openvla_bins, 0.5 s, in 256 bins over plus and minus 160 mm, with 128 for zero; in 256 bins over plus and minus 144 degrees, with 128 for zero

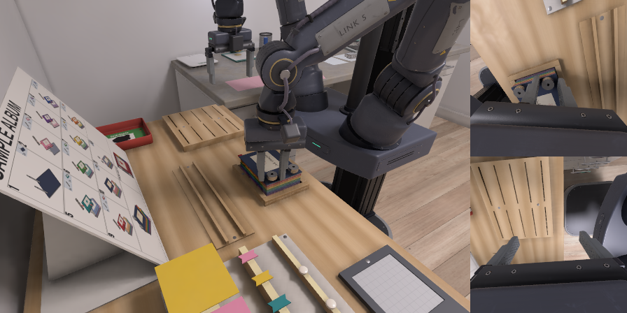R -11 -234 786, 2 83 56, 88 -28 38, 110. L 77 36 570, 3 83 56, -100 5 -3, 33. Base. Camera 413, -2 -83 -56

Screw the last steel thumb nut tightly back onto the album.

128 128 128 128 128 128 255 128 128 128 127 84 98 75 128 128 128
